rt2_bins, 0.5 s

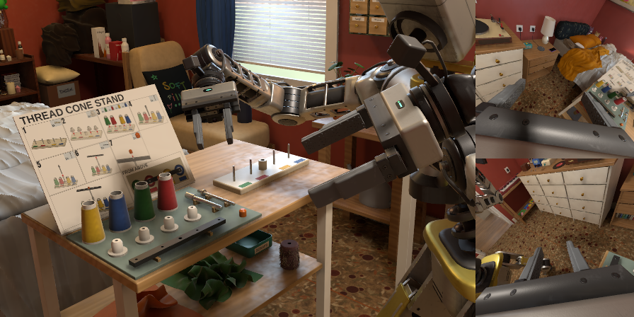R 441 -66 1072, -10 82 -56, 99 1 -16, 46. L 299 381 1184, 88 -9 -46, -3 -99 12, 110. Base. Camera 371 958 1407, 2 -94 -34, -100 -1 -4

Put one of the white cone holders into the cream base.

0 141 100 92 113 127 55 148 128 128 128 128 128 128 0 128 128 128
